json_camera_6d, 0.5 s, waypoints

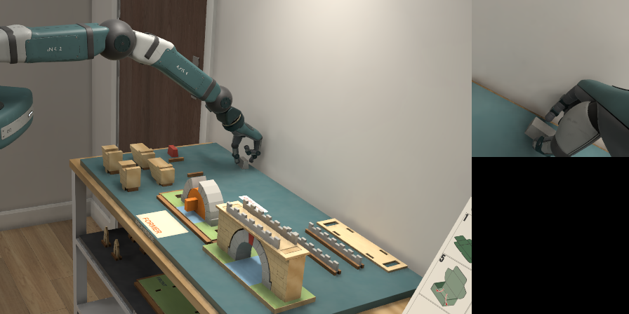R 27 6 1977, -13 87 48, 93 -6 36, 17, tips 15 25 125, 16 69 125, 6 44 74. Base. Camera 732, 7 -94 -35
{"arm": {"position": [0.027, 0.006, 1.977], "rotation": [-0.342, -0.491, 0.801, 0.931, -0.060, 0.361], "gripper": 0.017, "thumb": [0.015, 0.025, 0.125], "index": [0.016, 0.069, 0.125], "middle": [0.006, 0.044, 0.074]}, "base": [0.000, 0.000, 0.000]}

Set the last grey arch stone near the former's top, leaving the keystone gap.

{"arm": {"position": [0.026, 0.013, 1.981], "rotation": [-0.342, -0.492, 0.800, 0.931, -0.060, 0.361], "gripper": 0.016, "thumb": [0.015, 0.028, 0.125], "index": [0.015, 0.067, 0.125], "middle": [0.006, 0.043, 0.075]}, "base": [0.000, 0.000, 0.001]}
